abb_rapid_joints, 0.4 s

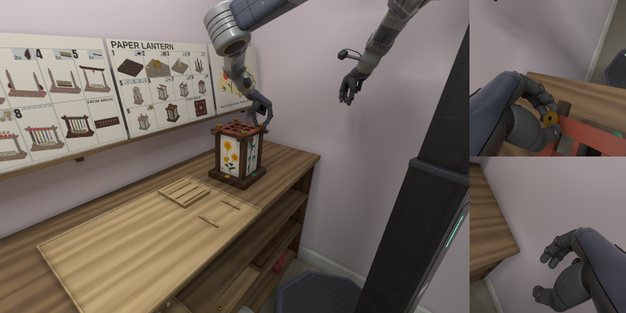R joints -97 76 139 131 -24 -33 -30, 303 -198 328, 0 0 -100, 83 -56 0, 34, tips 15 23 125, 24 71 126, 6 71 125, -10 40 67, -21 39 60. L joints 36 59 -98 60 105 -67 -95, 454 113 233, 0 0 -100, 36 93 0, 16, tips 16 -30 124, 24 -61 125, 6 -62 125, -10 -42 56, -22 -41 51. Torso joints 837. Base. Camera -255 693 498, 76 -49 -41, -53 -85 3
T_ROB_R: MoveAbsJ [-96.9,75.5,139.4,131.5,-23.8,-32.8,-30.2], vmax, fine, tool0;
T_ROB_R: g_MoveTo 33.7;
T_ROB_R: Set_thumb [14.9,22.6,124.6];
T_ROB_R: Set_index [23.8,71.3,125.5];
T_ROB_R: Set_middle [6.3,71.2,125.1];
T_ROB_R: Set_ring [-9.8,40.2,66.6];
T_ROB_R: Set_little [-21.2,39.2,59.9];
T_ROB_L: MoveAbsJ [35.6,58.5,-98.4,60.4,105.0,-66.7,-94.9], vmax, fine, tool0;
T_ROB_L: g_MoveTo 16.4;
T_ROB_L: Set_thumb [16.3,-30.1,123.8];
T_ROB_L: Set_index [24.3,-60.7,125.4];
T_ROB_L: Set_middle [5.6,-62.2,124.8];
T_ROB_L: Set_ring [-10.3,-42.1,56.2];
T_ROB_L: Set_little [-21.8,-41.4,51.4];
Set_torso [836.9];
Set_base [0.0,0.0,0.0];

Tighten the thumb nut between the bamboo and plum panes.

T_ROB_R: MoveAbsJ [-97.1,75.5,139.5,131.7,-23.6,-33.0,-30.2], vmax, fine, tool0;
T_ROB_R: g_MoveTo 33.8;
T_ROB_R: Set_thumb [15.0,22.8,124.6];
T_ROB_R: Set_index [23.7,70.9,125.5];
T_ROB_R: Set_middle [6.3,70.7,125.0];
T_ROB_R: Set_ring [-9.9,41.1,66.1];
T_ROB_R: Set_little [-21.3,39.1,59.7];
T_ROB_L: MoveAbsJ [13.1,63.2,-97.4,39.1,105.3,-90.7,-135.4], vmax, fine, tool0;
T_ROB_L: g_MoveTo 1.9;
T_ROB_L: Set_thumb [16.1,-47.3,118.4];
T_ROB_L: Set_index [22.5,-52.4,122.6];
T_ROB_L: Set_middle [5.7,-55.1,121.9];
T_ROB_L: Set_ring [-10.6,-42.4,56.0];
T_ROB_L: Set_little [-21.3,-41.1,51.8];
Set_base [0.0,0.1,0.0];
